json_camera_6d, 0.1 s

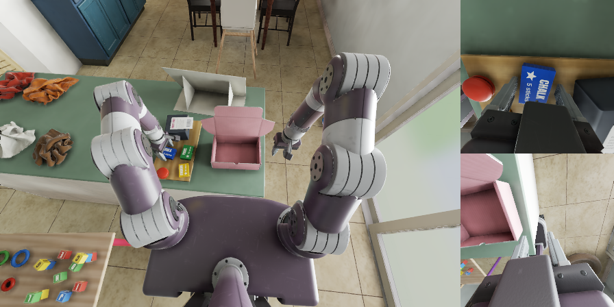R 219 -5 800, -7 46 88, 100 8 4, 40. L -328 -10 926, 0 47 88, 25 -85 46, 78. Base. Head 3 62. Camera 844, 0 -47 -88
{"right": {"position": [0.219, -0.005, 0.800], "rotation": [0.049, -0.885, 0.464, 0.996, 0.078, 0.043], "gripper": 0.040}, "left": {"position": [-0.328, -0.010, 0.926], "rotation": [-0.969, -0.217, 0.115, 0.246, -0.853, 0.460], "gripper": 0.078}, "base": [0.000, 0.000, 0.000], "head": [0.051, 1.081]}

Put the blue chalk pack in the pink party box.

{"right": {"position": [0.219, -0.005, 0.800], "rotation": [0.049, -0.884, 0.464, 0.996, 0.078, 0.043], "gripper": 0.040}, "left": {"position": [-0.328, -0.009, 0.928], "rotation": [-0.969, -0.219, 0.114, 0.246, -0.854, 0.458], "gripper": 0.078}, "base": [0.000, 0.000, 0.000], "head": [0.051, 1.081]}
